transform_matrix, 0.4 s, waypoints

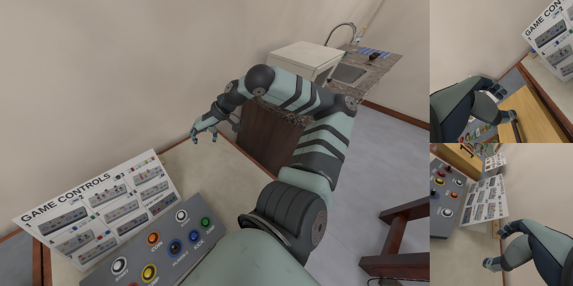R 392 -257 1133, 0 0 -100, 65 76 0, 53, tips 13 6 105, 20 72 105, 5 72 105, -8 34 55. L 340 464 1113, 0 0 -100, -98 -17 0, 34, tips 13 -16 105, 20 -62 105, 5 -62 106, -8 -34 55. Base. Head -42 49. Camera 110 -51 1518, 49 -44 -76, -67 -74 0
right matrix: -0.764 0.645 -0.001 0.392 0.645 0.764 0.004 -0.257 0.003 0.003 -1.000 1.133; gripper: 0.053; thumb: 0.013 0.006 0.105; index: 0.020 0.072 0.105; middle: 0.005 0.072 0.105; ring: -0.008 0.034 0.055
left matrix: 0.175 -0.985 -0.003 0.340 -0.985 -0.175 -0.002 0.464 0.002 0.003 -1.000 1.113; gripper: 0.034; thumb: 0.013 -0.016 0.105; index: 0.020 -0.062 0.105; middle: 0.005 -0.062 0.106; ring: -0.008 -0.034 0.055
base: 0.000 0.000 0.000
head: -0.732 0.858

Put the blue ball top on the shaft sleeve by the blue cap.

left matrix: 0.174 -0.985 -0.001 0.340 -0.985 -0.174 -0.001 0.464 0.001 0.001 -1.000 1.113; index: 0.021 -0.062 0.105; middle: 0.005 -0.063 0.106
base: 0.014 0.034 -0.217
